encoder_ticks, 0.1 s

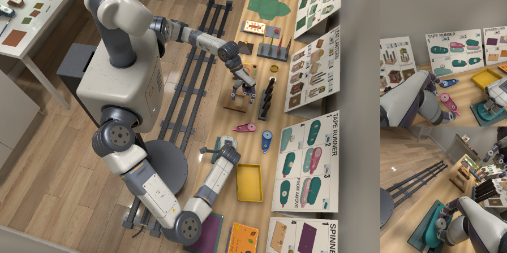R joints 53 35 -87 102 73 -45 -29, 410 -13 848, 1 -1 -100, -1 100 -1, 20, tips 15 28 124, 25 63 125, 6 63 125, -10 41 57, -22 41 52. L joints 1 49 -11 126 56 -56 41, 457 187 999, -1 -56 -83, -100 7 -3, 43, tips 15 -7 124, 15 -86 126, 6 -44 75, -10 -40 66, -21 -39 60. Torso joints 794. Base. Camera 344 -465 1942, -9 44 -89, 98 19 0
2647,2444,1055,3207,2874,1538,1714,20,15,28,124,25,63,125,6,63,125,-10,41,57,-22,41,52,2058,2610,1924,3485,2683,1406,2518,43,15,-7,124,15,-86,126,6,-44,75,-10,-40,66,-21,-39,60,794,0,0,2048

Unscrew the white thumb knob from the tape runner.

2696,2390,1034,3101,3110,1428,1336,5,17,43,120,23,54,123,6,56,122,-10,43,56,-21,41,52,2059,2611,1924,3485,2684,1405,2519,43,15,-7,124,15,-87,125,6,-44,74,-9,-40,66,-21,-39,60,793,0,0,2048
